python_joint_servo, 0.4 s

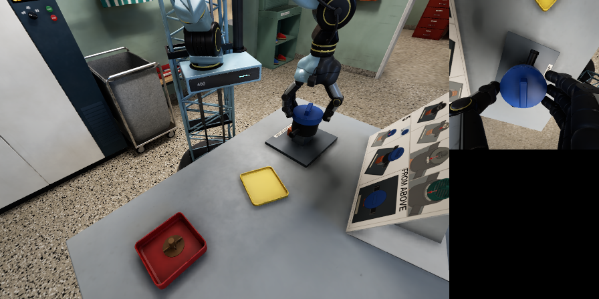R joints 31 38 70 118 -45 56 -159, 564 213 133, 0 0 -100, -75 -67 0, 90, tips 0 -59 176, 30 49 178, 0 54 178, -30 49 178. Torso joints 478. Camera 1043 -196 505, -72 18 -67, 30 95 -6
arm.servo_j([0.539, 0.665, 1.224, 2.065, -0.777, 0.979, -2.770])
arm.gripper.move(0.090)
arm.move_thumb(0.000, -0.059, 0.176)
arm.move_index(0.030, 0.049, 0.178)
arm.move_middle(0.000, 0.054, 0.178)
arm.move_ring(-0.030, 0.049, 0.178)
torso.move(0.478)

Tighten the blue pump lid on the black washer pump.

arm.servo_j([0.539, 0.665, 1.224, 2.064, -0.777, 0.979, -2.769])
arm.gripper.move(0.072)
arm.move_thumb(0.000, -0.025, 0.171)
arm.move_index(0.030, 0.032, 0.176)
arm.move_middle(0.000, 0.031, 0.175)
arm.move_ring(-0.030, 0.034, 0.176)
